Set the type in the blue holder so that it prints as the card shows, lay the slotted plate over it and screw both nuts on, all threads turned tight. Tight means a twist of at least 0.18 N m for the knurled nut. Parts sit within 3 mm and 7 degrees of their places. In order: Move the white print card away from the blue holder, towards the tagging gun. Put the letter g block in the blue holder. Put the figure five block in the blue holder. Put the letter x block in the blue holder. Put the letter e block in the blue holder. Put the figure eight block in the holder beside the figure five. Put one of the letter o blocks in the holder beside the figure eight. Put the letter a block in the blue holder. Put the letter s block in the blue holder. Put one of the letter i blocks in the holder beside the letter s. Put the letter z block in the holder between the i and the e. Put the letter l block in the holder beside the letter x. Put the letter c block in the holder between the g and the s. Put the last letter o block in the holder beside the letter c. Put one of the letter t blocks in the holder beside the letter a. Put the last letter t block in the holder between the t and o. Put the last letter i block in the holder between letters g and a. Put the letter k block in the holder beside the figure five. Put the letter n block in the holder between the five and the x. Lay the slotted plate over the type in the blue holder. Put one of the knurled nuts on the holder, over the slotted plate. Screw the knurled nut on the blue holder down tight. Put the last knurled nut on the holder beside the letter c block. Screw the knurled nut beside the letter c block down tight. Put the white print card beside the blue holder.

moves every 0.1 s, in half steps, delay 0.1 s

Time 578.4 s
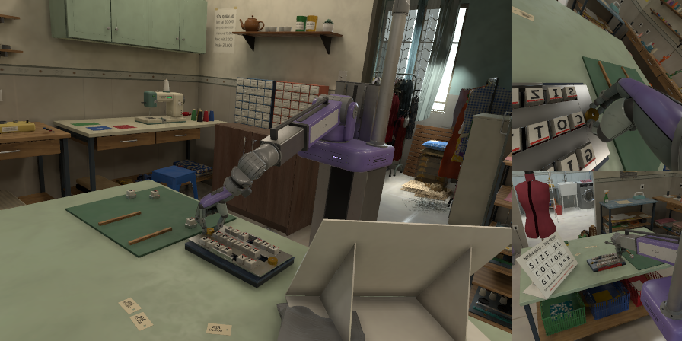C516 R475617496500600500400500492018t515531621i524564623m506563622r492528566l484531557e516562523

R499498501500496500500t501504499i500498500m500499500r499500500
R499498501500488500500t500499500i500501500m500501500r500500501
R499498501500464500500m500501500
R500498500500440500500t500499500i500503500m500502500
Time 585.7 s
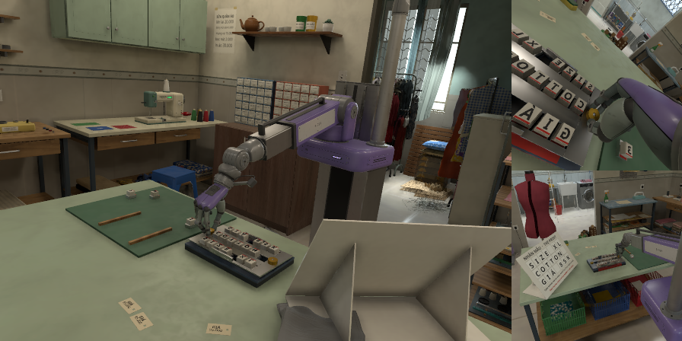C516 R475618496501600500430501429017t514531621i524563622m506564621r492530574l483531566e506561538

R500496500500588503500t504526489i497485496m500487495r500499496l501499496
R499496501500580503500t504523490i497487496m500489495r500499496l501499496
R499496501501562501500t503521491i498489497m500490496r500499496l501500496
R499498501501538501500t503517494i499491498m499493498r500499496
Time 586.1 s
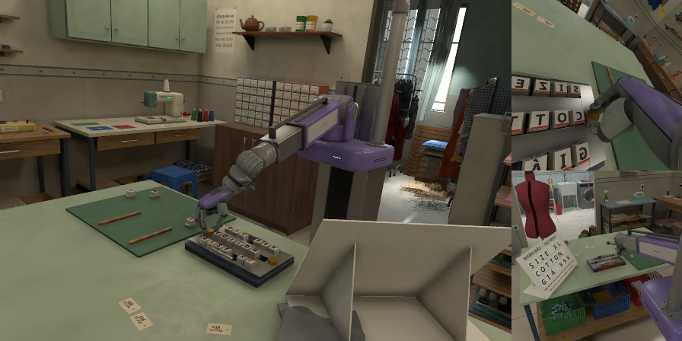C516 R475618496500600499402500481017t514531621i523563623m507564622r492529570l484530560e515561527

Rt501509497i499496499m499497499r500500499l500501500
R500498503501498501500t501500500i499500500m500499500r500501502l500500502
R500498503500478500500t501500500i500501500m501500500
R500498503500452500500t501500500i500501500m501501500
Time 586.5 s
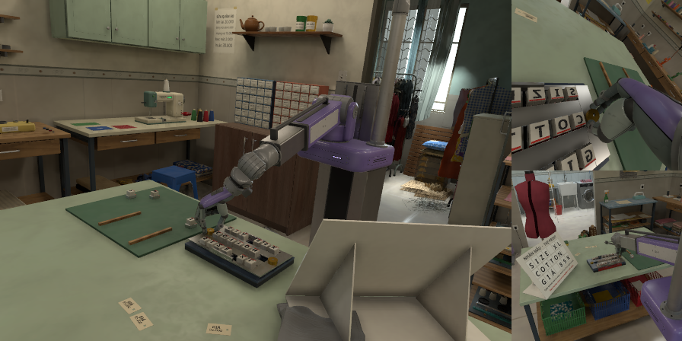C516 R475618496500600500401500488020t514529622i523564623m506565622r492529569l484531560e516562523

R500498503500430500500i500501500
R499498501500418500500t499500500i500501500m500502500
R499498501499412499500t499496500i500504500m500505500
R499498504499410499500t499495499m500505499
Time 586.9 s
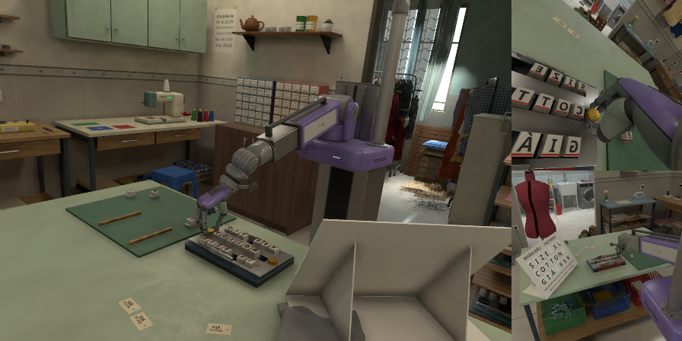C516 R475618496500600501419501442022t515529622i524566623m507567622r492530570l484531560e512561532

R497498503497414500500t499494499i500502500m500503499
R497496503497420500500m500500499
R499496501497436500500t501503501i500497500m499498501r499502508l498502510
R499496501499462499500t501503501i500496500
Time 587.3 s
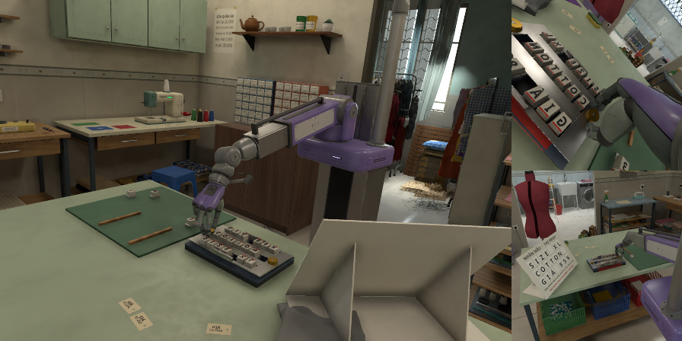C516 R475617496499600501465500407031t514523621i524569623m507570621r492530571l484531561e500561540

Rt501503501i500495500m500498501l499502508
R501498501499502499500t500504501i500497500m500496501
R500500503499522499500i500499500m500496500
R500500503500548500500t500504500m500496500
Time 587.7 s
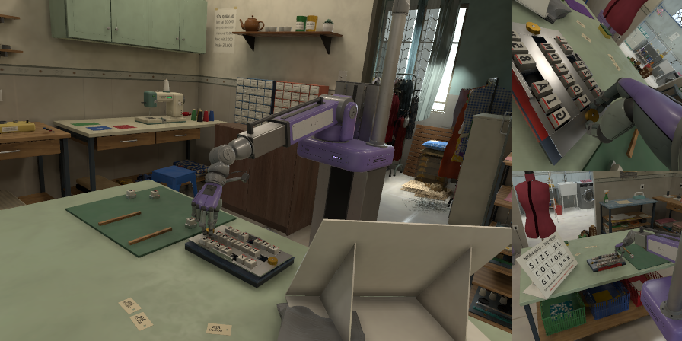C516 R475617496500600500472500404023t515528622i524565623m506566623r491532579l482532570e496561541

R501500501500570500500t501507498i499495499m500498499r500499498
R503500500500582500500t503515495i498490498m500494498r500499496l501499497
R503498500500588500500t504518493i498488497m499492496
R500498500500590503500t504512495i499491498m500494497r500499496l502499496
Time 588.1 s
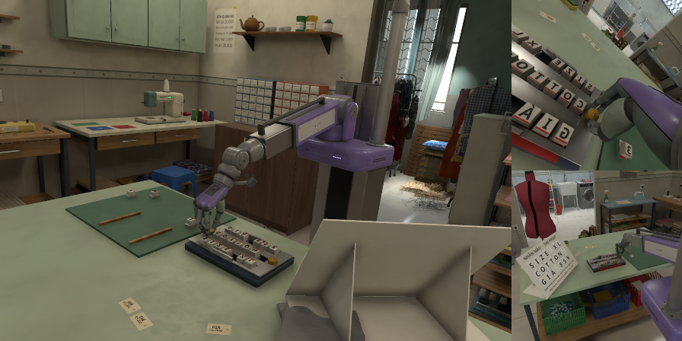C516 R475618496501600500429501429018t513531621i524564623m506564622r491531577l482532568e506561538

R500498500500588503500t504513496i499489498m500494498r500499496l502500496
R500496500500580503500r500499496l502500496
R500496500501564501500t504517494i498488497m499493497r500499496l501499496
R500498500501538501500t504515495i498490498m499494498r500499496l500499496
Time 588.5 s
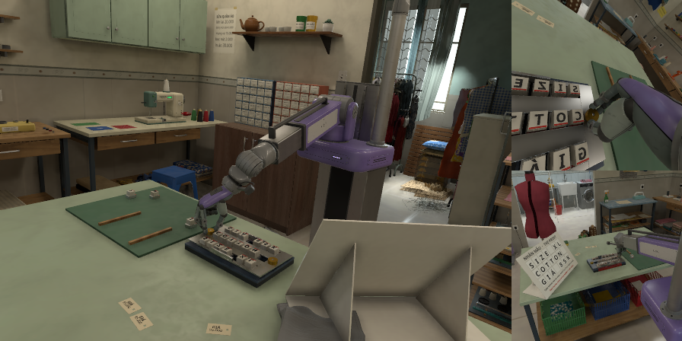C516 R475618496500600500402500481017t513531621i524563623m506563622r491530573l484531563e515561527

R500498500501516501500t504512496i498492498m500496498r500499496l500499496
Rt505510497i499494498m500498499r500499496
R500498500500502500500t505507498i499495499m500499500r500499496l500501498
Rt505505499i499496499m500500501r500500496l500501500
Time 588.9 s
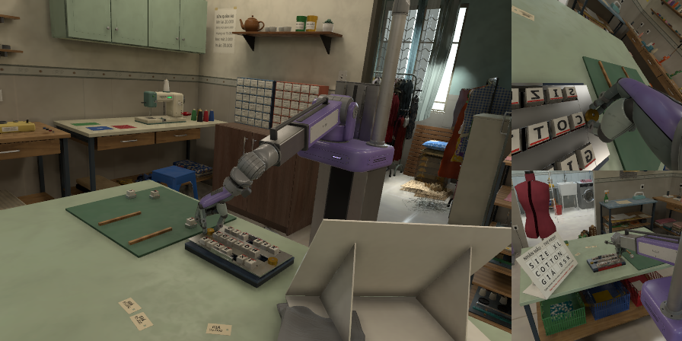C516 R475618496500600500400500492018t513530621i524563623m506563622r492529568l483530558e516562522

Rr500501498l500501502
Rt503505499i500497499m500499499l500500502
R501498501500496500500t501502500i500499500r500500501l500500501
R501498501500486500500t499500500i501500500m500500499r500499500l500500499
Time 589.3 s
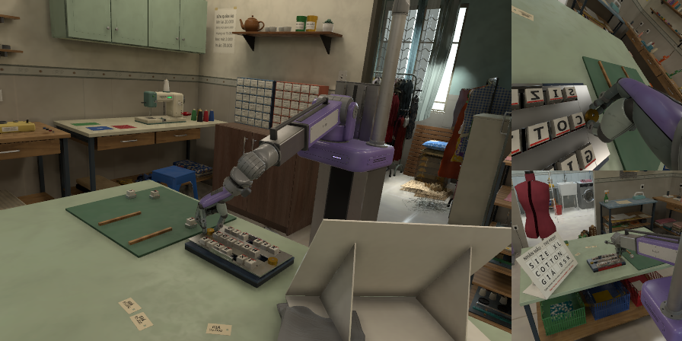C516 R475617496500600500400500492019t513529622i524563623m506563622r492529567l483531559e516562522

R501498501500464500500t500499500i500501500m500501500
R501498501500440500500m500501500
R500498503499424499500t500499500i499501500m500502500
R499498504497414500500t500496500i499502500m500503500
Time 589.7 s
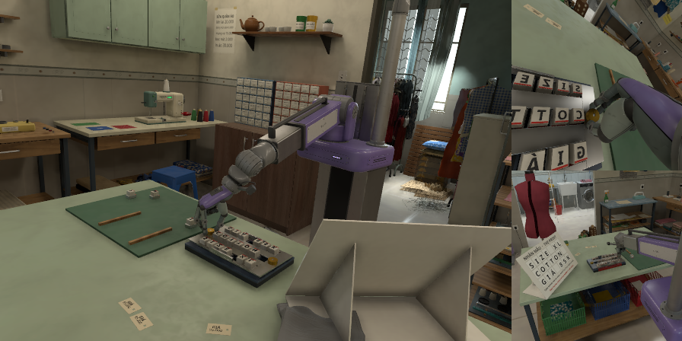C516 R475617496500600501407501462021t513529622i524565623m506565622r492528567l483531558e514561528

R500498503497410500500t499494500i500504500m500505500
R500498503497410500500t499494500
R497498503497416500500t499495500m500501500
R497498503497426500500t502501500i500495499r499503511l499501513
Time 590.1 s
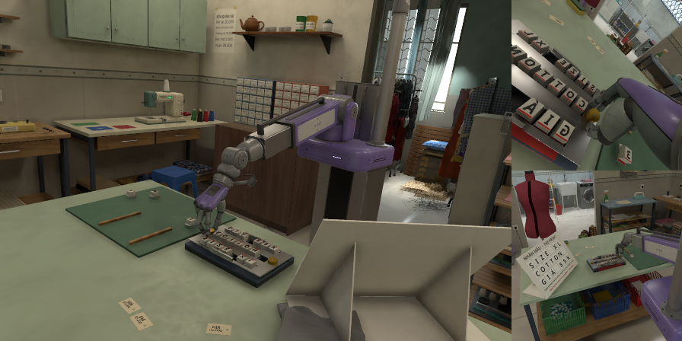C516 R476618496500600501448500415031t513524622i524569623m506570622r492528567l483531558e505561538

R499498501499450499500t502505501m500497501
R499498501499474499500m500497501
R499498501499496499500t501505500i500499500m500496500r500501502
R500498503499510499500t501502499i500501500m500499499
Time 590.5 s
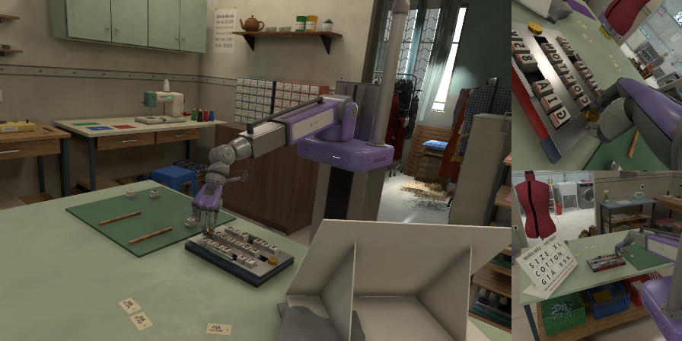C516 R475617496500600500475500403024t515527622i524564623m506567623r491531578l482532570e496561541

R500500503500536500500t501509497i499497499m500496498r500500498l501500500
R500500503500560500500t502519493i498491498m500492497r500499496l501500497
R501498501500578500500t503524490i498487496m500488495l502499496
R501496501500586500500t504527488i498484496m500488495r500499496l502499496
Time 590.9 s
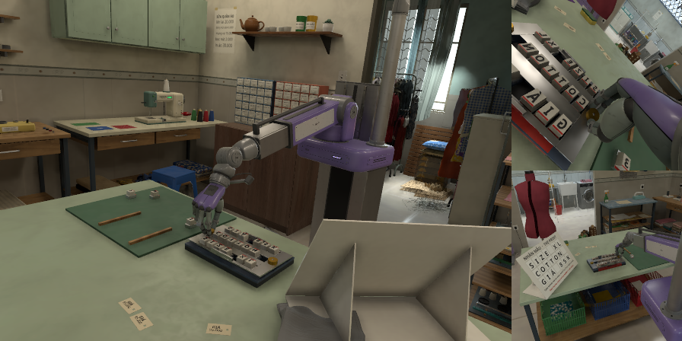C516 R475618496501600500447500415017t514532621i524565623m506563622r491531576l482532568e501562540

R500496500501590501500t505528486i497482494m499487494r500499496l502500496
R500496500500588503500t505529486m499486494r500499496l501499496
R500496500500582503500t505526488i496484495m499488495r500499496l501499496
R499496501501574501500t505524489i497486496m500490496r500499496l501499496
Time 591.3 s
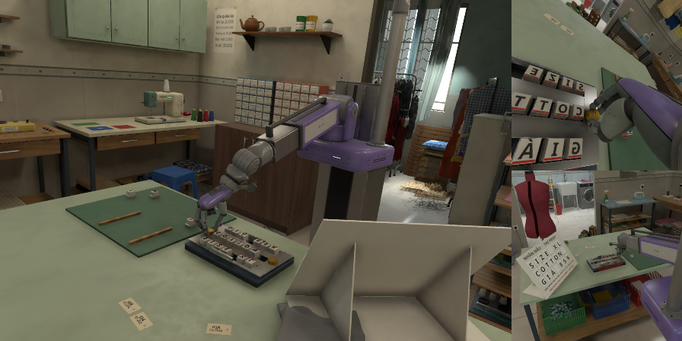C516 R475618496501600500408500462016t514532621i524564622m505562621r491530572l484530563e513561532

R499496501501550501500t505520492i498488497m500492497r500499496
R499496501501526501500t503514495i499492498m500495498l500500499
R499496501501506501500t501505498i500497499m500498499r500500501l500500501
R499496501500490500500t499500500i499500500m500501500r500501502l500500502
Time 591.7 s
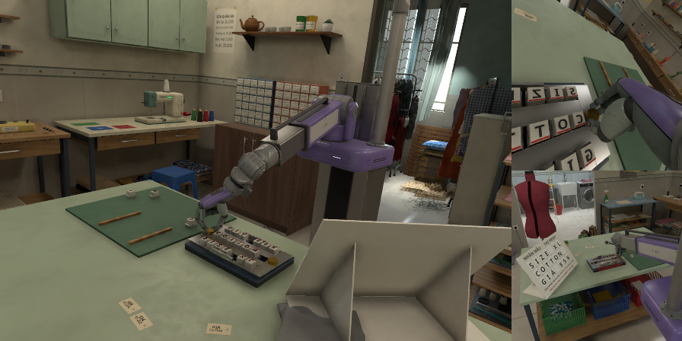C516 R475618496500600500400500491017t515532621i524564623m505563622r492529569l484530559e516562523

R499498501500464500500i500501500
R500498503500440500500t500500499m500501500
R500498503500424500500t500500499i500501500m500501500
R500498503500414500500t500498500i500503500m500503500
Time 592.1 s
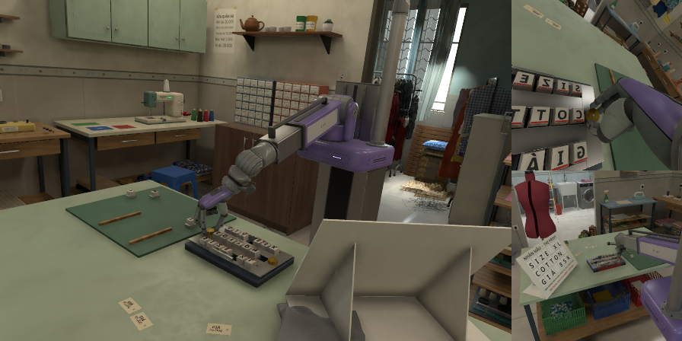C516 R475618496500600501407500462021t514530621i524566623m505564622r492529571l484530561e514562528

R499498501499410499500t499497500i500504500m500504500
R497496503499412499500t499497500i500503500
R497496503497418500500t499497500i500501500m500501500
R499496501497426500500t501500501m501501501r500502507l498503510
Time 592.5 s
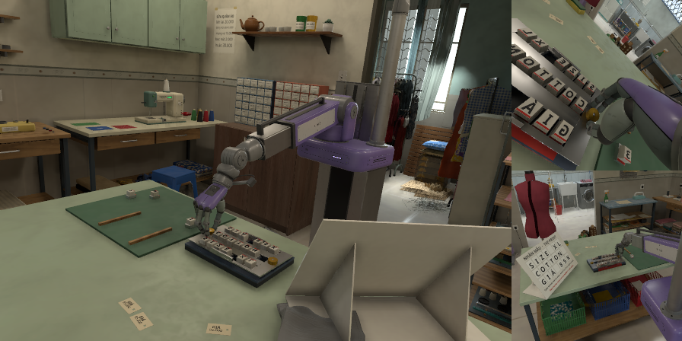C516 R475618496500600501447501415027t514527621i524569623m505568622r492530571l484530561e505561538

R500498500499448499500t501503501i500497500m501498501
R501498501499474499500m501497501
R501498501499494499500t501504500i500497500m500496500
R500498503499510499500t501504500i500497500m500497500
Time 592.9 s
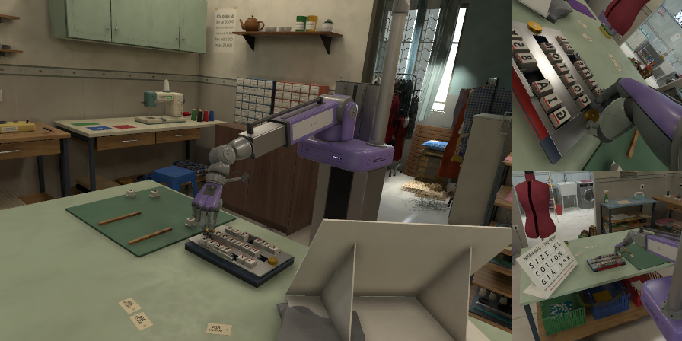C516 R475617496499600500475500403024t515528622i524567623m506566623r492531578l482532570e496561541

R500498503499536499500t501504499i500499500m500498499r500500499l501500500
R501498501500560500500t502515495i499494499m500493497r500499496l501499497
R501498501500576500500t503525489i498488497m499487494
R500498500500586500500t503525489i498488496m499486494r500499496l502499496
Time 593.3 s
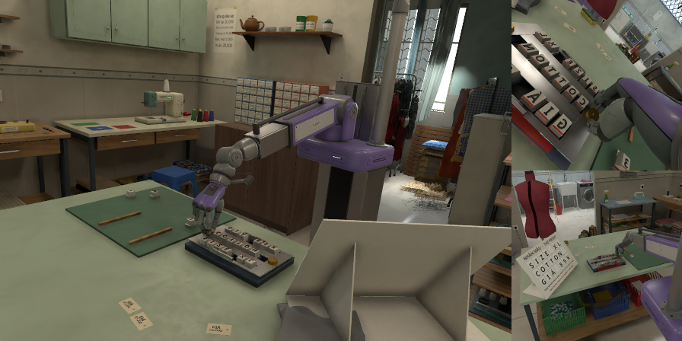C516 R475618496500600500447501415018t515531621i524565623m506565622r492531577l482532569e501561540

R500498500500590500500i498487497r500499496l502500496
R500496500500588503500i498487496r500499496l502500496
R500496500500582503500t503523490m500488495r500499496l501499496
R499496501500574503500t503521491i498489497m500489496r500499496l501499496
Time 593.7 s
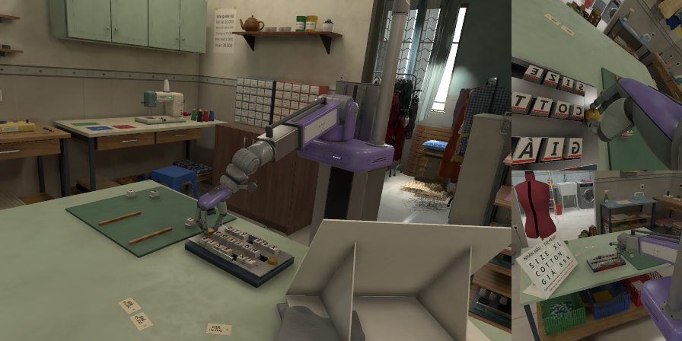C516 R475618496501600500408501461016t514532621i524564623m505563622r492530572l483531564e512561532

R499496501501552501500t503519493i498490498m500490497r500499496l500499496
R499496501501528501500t503518493i498491498m500491497r500499496
Rt503516494i498492498m500492497r500499496l500500498
Rt502513496i499495499m501494498r500500496l500501498
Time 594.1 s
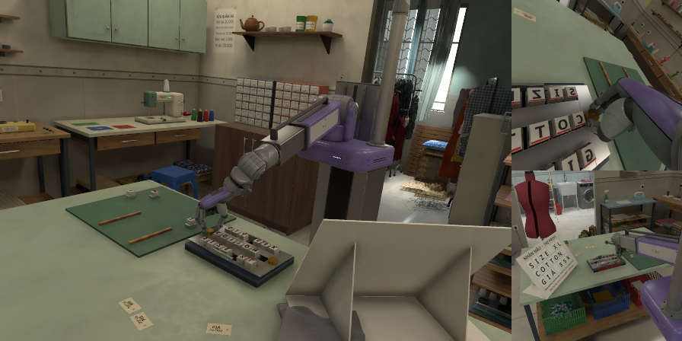C516 R475618496500600500400500492017t514532621i524564623m505563622r492529568l483530559e516562523

Rt502510497i499496499m501496498r500500496
Rt502509497
Rt501505498i499498499m500498499r500500497
R499498501500498500500t500503500i500499500m500499500r500500499
R499498501500492500500t500501500i500499500m500499500r500500501
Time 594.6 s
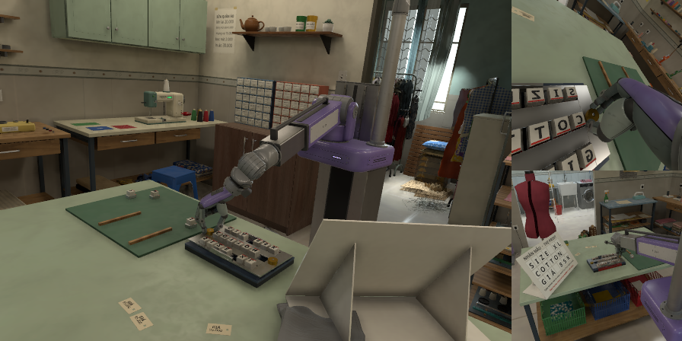C516 R475618496500600500400500492019t515530621i524565623m506564622r492528564l483531557e516562522

R500498503500484500500t500501500i500501500m500501500
R500498503500476500500t500500499
R500498503500474500500t500499500i500501500m500501500
R499494501500474500500i500501500m500501500
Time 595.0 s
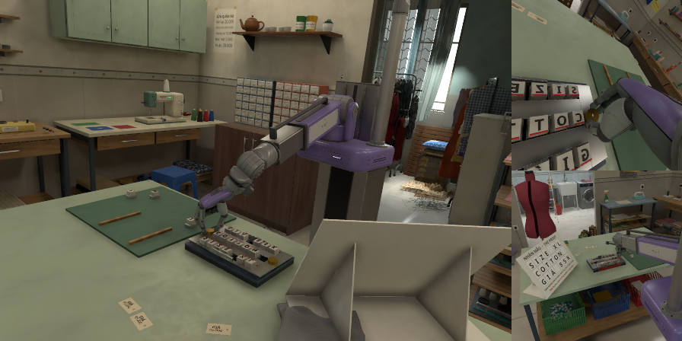C516 R475617496500600500402500479022t515529622i524566623m506565623r492528566l483531557e515561525

R499494501499458499500t499496500i500504500m500504500
R500496503499430499500i500503500
R501498504499410499500
R500496503497404500500t500499500i500501500r500500503l500500502
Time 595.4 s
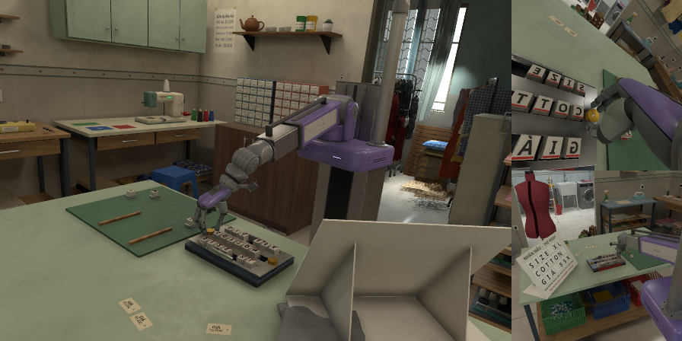C516 R475617496500600501417501444028t514525622i524569623m506569623r492528566l483531557e512561532

R497496503497408500500m500501500r499501506l500499506
R497500503497438500500l499500510
R500506503497468500500l500500506
Rr500501503
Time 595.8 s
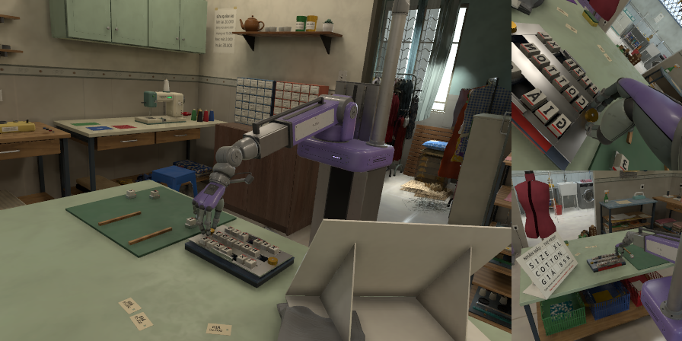C516 R475617496499600500457500410030t514525622i524569623m506570623r492529572l482530564e501561540

Rr500501503l500501502
Rr500501503
Rt501501500m500498500r500501504l500502505
Rt500504500i500496500m500495500
Rt500508500i500493500m500492500
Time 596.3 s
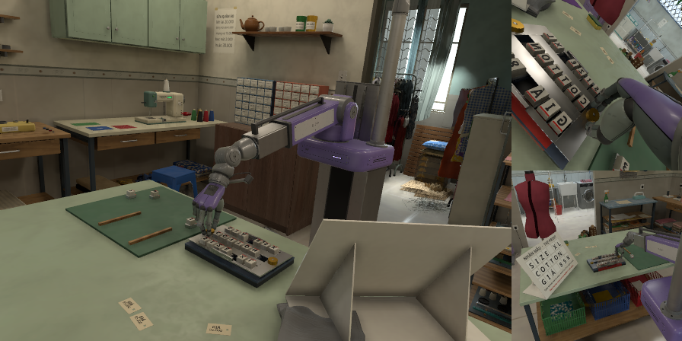C516 R475618496499600500460500408029t515525622i524569623m506570623r492531576l482532567e500562541

Rt500511500i500490499m500495500
Ri500496500m500499500l500500501
Rt502505498m500496498
Rt503518492i498490497m500488495r500499497l501499498
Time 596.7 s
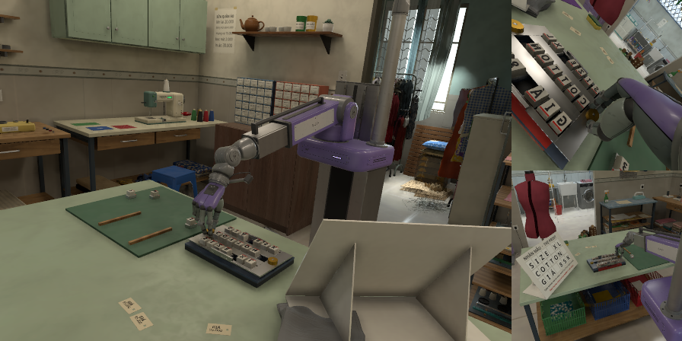C516 R475617496500600500460500408020t514530623i524564623m506565624r492531578l482532570e500561541

Rt505530485i497482495m499481492r500499496l501499496
R500502500500504500500t505534483i497481494m499480491r500499496l502499496
R501502501500530500500i497481494r500499496l502499496
R500502503501558499500r500499496l501500496
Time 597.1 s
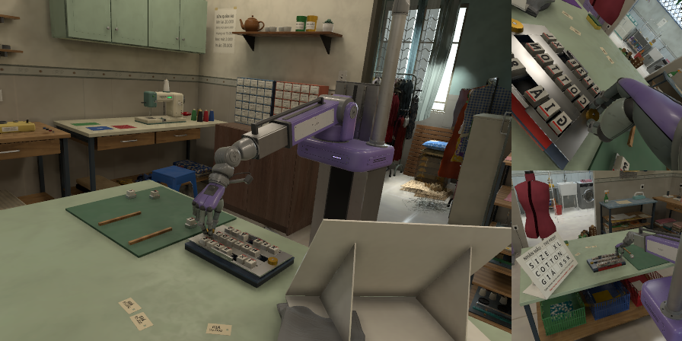C516 R475618496500600500459500409017t514531621i524563623m506563623r492530575l483531567e500562541

R501502501500572500500r500499496l501499496
R500502503500576500500t506534483i496483495r500499496l501499496
R500502503500578500500m497480491r500499496l501500496
R500502503500578500500t508534482r500499496
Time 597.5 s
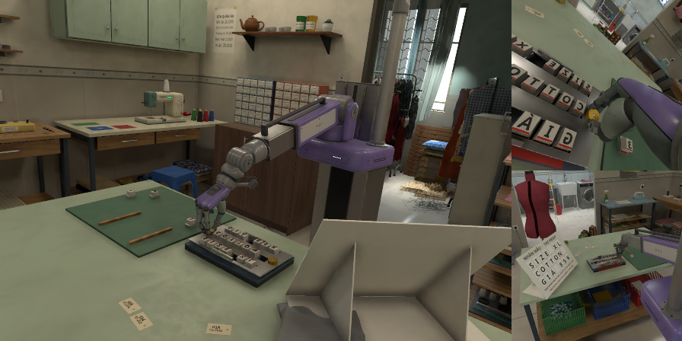C516 R475618496500600500423500436016t513531621i524562623m508564623r492529571l484530562e509561536

R500502503500578500500t508533483i497484495m497481491r500499496
R500502503500572500500t508532484i497485495r500500496l500500498
R500502503501548501500
Rt507533483i497483495r500500497
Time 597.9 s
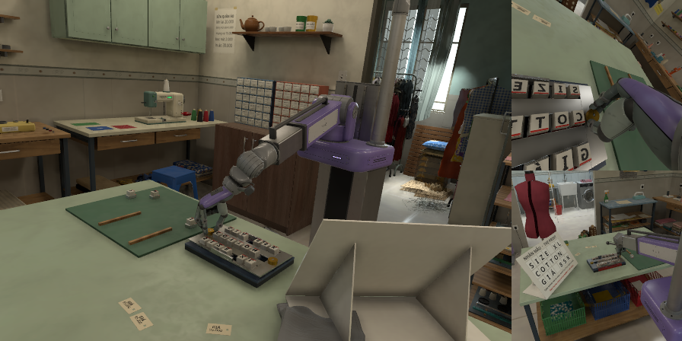C516 R475618496500600499401500484017t514531621i524562623m509564623r492528567l484531558e516562525

hold
Rt506534482i497482494m497480490r500501498
hold
R499502504500498500500t503518493i499491498m498490496r500500499
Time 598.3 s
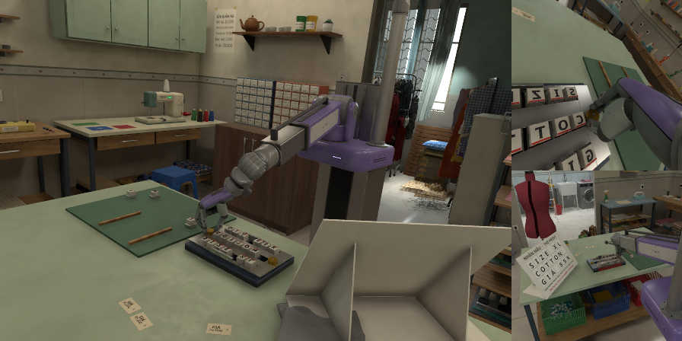C516 R475618496500600500400500492017t515531621i523562623m509564623r492528565l484531557e516562522

R500502503500492500500t499500500i500499500m499500500r500499500
R500502503500484500500t500499500i500501500m499501500
R500502503500478500500
R500500503500474500500t500499500m500501500
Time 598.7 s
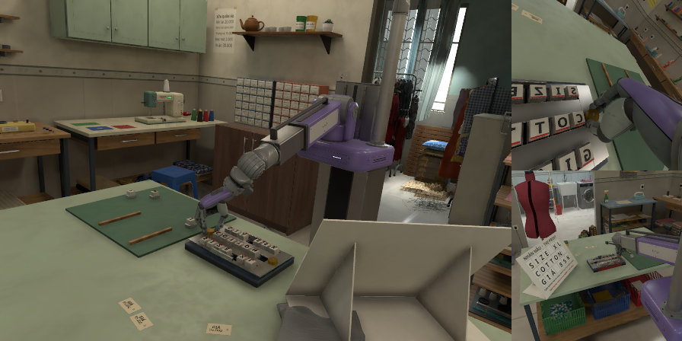C516 R475618496500600500401500484020t515530622i524564623m508565623r493528565l484530557e516562524

R500498503500474500500i500501500
R500498503500460500500t499495500i500504500m501505500r500500501l500500501
R500498503499434499500t499494500i500508500m500508500r499500503l500500506
R500498503499414499500t499494500m499508499r499502507l500499507
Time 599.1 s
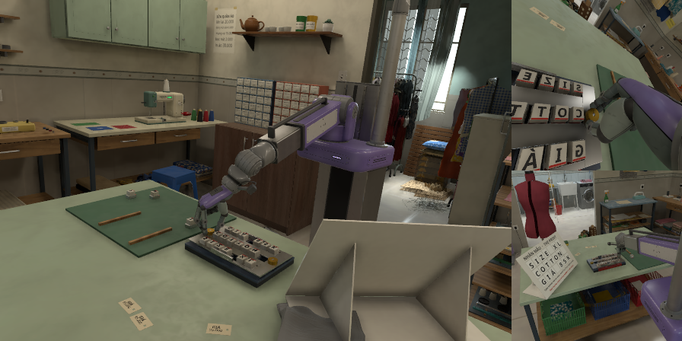C516 R475618496500600501409500459025t515527622i524567623m508568623r493528566l483530557e514561529

R497498503497406500500t499497500i500502499m499506500r499502506l499501509
R499498501497422500500t500501500m498504500r500501504l499501506
R499500501497454500500i500498500m499501501r499502506l499503507
R499502501499480499500m499496500
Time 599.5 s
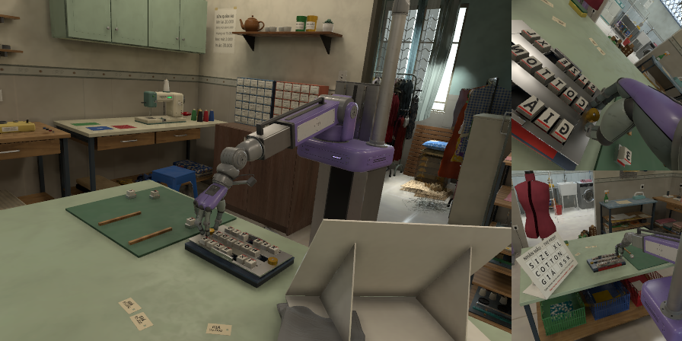C516 R475618496500600500446500416034t515524621i524571623m507575622r492529574l482531566e505561539

Rm500496500l500501504
Rt500503500i500498500m500498500
Rt501513497i499493499m500495499r501499497l501499498
Rt502524492i498487497m500489496r501499496l502499496
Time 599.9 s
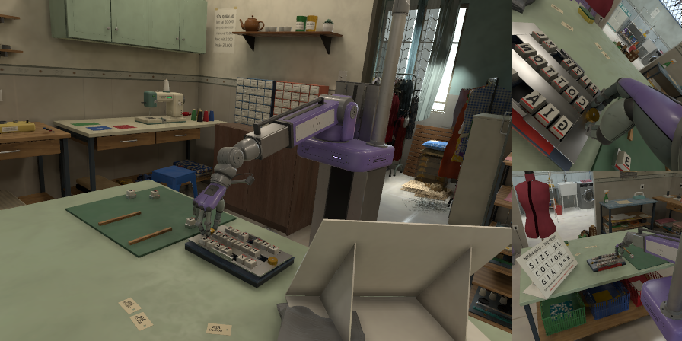C516 R475618496500600500451500413030t516525621i524569623m506572623r491531578l482532570e502562540

Rt504533485i498482495m499483494r500499496
R500500500500516500500i498484495m499486495r500499496l502500496
R500500500500542500500t503530486i498482495r500499496l501499496
R500500500500560500500m500489496r500499496l501499496
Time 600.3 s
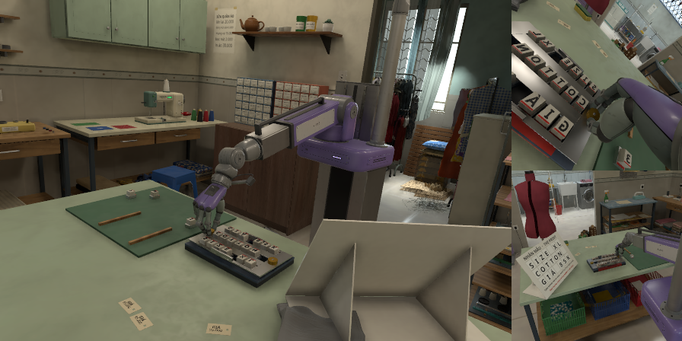C516 R476618496500600500444500417017t516533620i523564622m506565621r492530574l483531565e503562540

R499500501500568500500t504531485i498482495m500487495r500499496l501499496
R499500501501570501500r500499496l501500497
R499500501501570501500i497482494m499486494r500499496l501500497
R499500501501570501500m499485494r500499496
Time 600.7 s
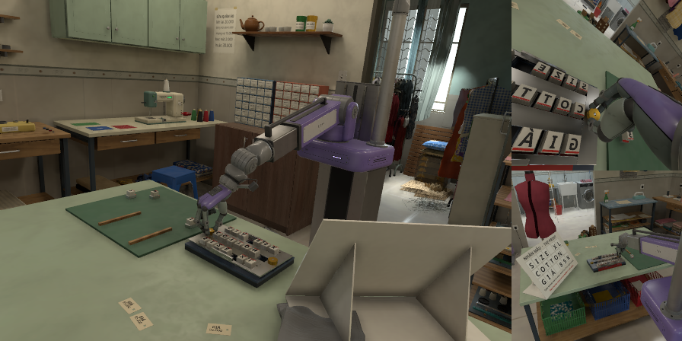C516 R476618496500600500413500451016t515533620i525563623m507565621r492529570l484530560e512562534

R497500503500570500500
R497500503501556501500t506531484r500500496l500501499
R497500503501530501500
hold
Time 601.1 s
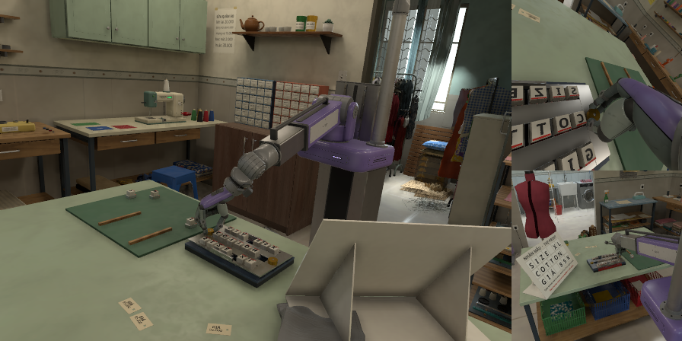C516 R476618495500600500400500491016t514533621i525562622m506565621r492528566l484530557e516562523

hold
R499500504500496500500t505525489i497487496m499489496l501500500
R499500504500488500500t502509497i499496499m500496499r500500499l501500500
R499500504500480500500t500499500i500501500m500501500r500500501l500500501
